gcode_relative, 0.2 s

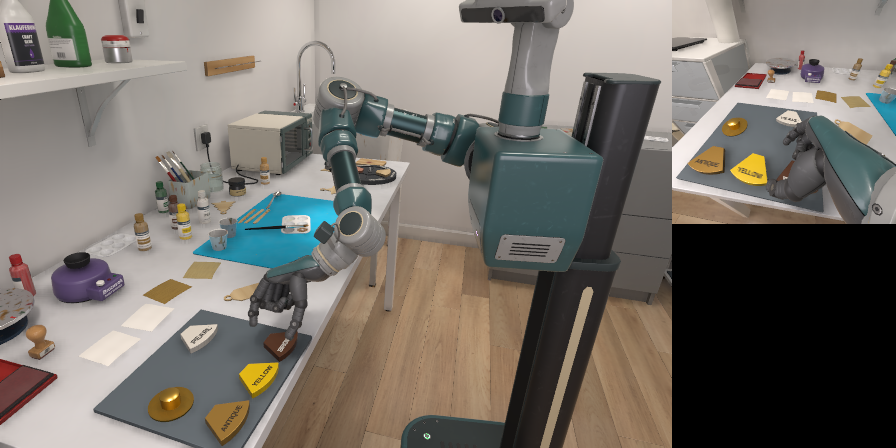R 459 205 76, 20 54 -82, 94 -33 1, 38, tips 15 10 125, 15 84 126, 6 44 74, -10 40 66, -21 39 60. Base. Camera 272 815 554, 11 -90 -41, -99 -13 1

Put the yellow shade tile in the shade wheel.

G91 G1 X3.2 Y15.2 Z-10.0 A0.0 B0.0 C0.0 S44.8
M100 (thumb) 0.1 -4.6 0.0
M100 (index) 0.0 3.9 0.0
